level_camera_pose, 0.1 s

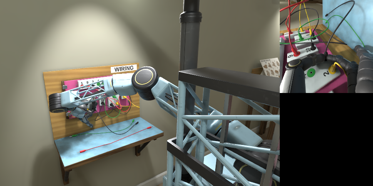R -294 435 1098, 42 45 79, -42 87 -27, 4, tips 0 -16 160, 30 97 175, 0 11 162, -30 97 175. Base. Camera 1342, 0 29 96, 100 1 0
R426609524542545579458587473004t500500500i500500500m500500500r500500500 B500500500

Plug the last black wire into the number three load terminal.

R426609525542545579458587473008t500496498i500522486m500507498r500522486
